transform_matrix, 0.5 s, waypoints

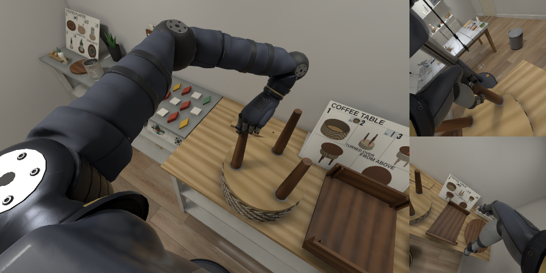R 442 -303 1451, 0 0 -100, 100 0 0, 96, tips 15 -12 123, 21 106 124, 4 106 125, -13 107 122, -28 104 102. L 512 189 1167, 2 9 -100, 98 -19 0, 14, tips 14 -27 124, 15 -67 126, 7 -45 65, -10 -42 58, -22 -41 53. Base. Head 37 52. Camera 110 46 1641, 49 37 -78, 60 -80 0
right matrix: 0.000 1.000 0.000 0.442 1.000 0.000 0.000 -0.303 0.000 0.000 -1.000 1.451; gripper: 0.096; thumb: 0.015 -0.012 0.123; index: 0.021 0.106 0.124; middle: 0.004 0.106 0.125; ring: -0.013 0.107 0.122; little: -0.028 0.104 0.102
left matrix: 0.184 0.983 0.017 0.512 0.978 -0.185 0.092 0.189 0.093 0.000 -0.996 1.167; gripper: 0.014; thumb: 0.014 -0.027 0.124; index: 0.015 -0.067 0.126; middle: 0.007 -0.045 0.065; ring: -0.010 -0.042 0.058; little: -0.022 -0.041 0.053
base: 0.000 0.000 0.000
head: 0.648 0.901

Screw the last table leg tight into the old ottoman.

right matrix: 0.001 1.000 -0.001 0.442 1.000 -0.001 0.000 -0.303 0.000 -0.001 -1.000 1.451
left matrix: 0.191 0.968 0.165 0.514 0.737 -0.252 0.627 0.192 0.648 0.002 -0.762 1.160; gripper: 0.027; thumb: 0.014 -0.018 0.124; index: 0.015 -0.076 0.125; middle: 0.006 -0.044 0.070; ring: -0.010 -0.042 0.062; little: -0.021 -0.040 0.057
head: 0.647 0.901
